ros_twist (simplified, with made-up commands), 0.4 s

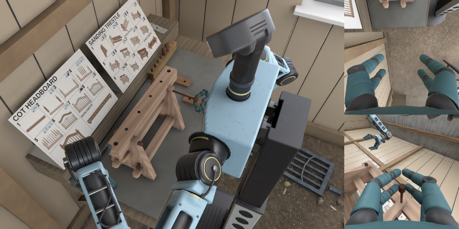R 212 -176 261, 39 63 67, -5 -72 70, 1, tips 19 -8 131, 19 9 131, -19 14 130, -19 -13 129. L 333 360 395, 10 -1 -99, -99 3 -10, 72, tips 19 44 131, 19 -44 131, -19 -44 131, -19 44 131. Base. Camera -14 578 1201, 26 -55 -80, -91 -42 0

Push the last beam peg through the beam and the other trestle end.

right_twist: {linear: {x: 0.047, y: -0.002, z: 0.000}, angular: {x: 0.00, y: 0.00, z: 0.00}}
right_gripper: {position: 0.001}
right_thumb: {thumb_x: 0.000, thumb_y: 0.000, thumb_z: 0.000}
right_index: {index_x: 0.000, index_y: 0.000, index_z: 0.000}
right_middle: {middle_x: 0.000, middle_y: 0.000, middle_z: 0.000}
right_ring: {ring_x: 0.000, ring_y: 0.000, ring_z: 0.000}
left_twist: {linear: {x: 0.000, y: 0.000, z: 0.000}, angular: {x: 0.00, y: 0.00, z: 0.00}}
left_gripper: {position: 0.073}
left_thumb: {thumb_x: 0.000, thumb_y: 0.000, thumb_z: 0.000}
left_index: {index_x: 0.000, index_y: 0.000, index_z: 0.000}
left_middle: {middle_x: 0.000, middle_y: 0.000, middle_z: 0.000}
left_ring: {ring_x: 0.000, ring_y: 0.000, ring_z: 0.000}
cmd_vel: {linear: {x: 0.000, y: 0.000}, angular: {z: 0.000}}
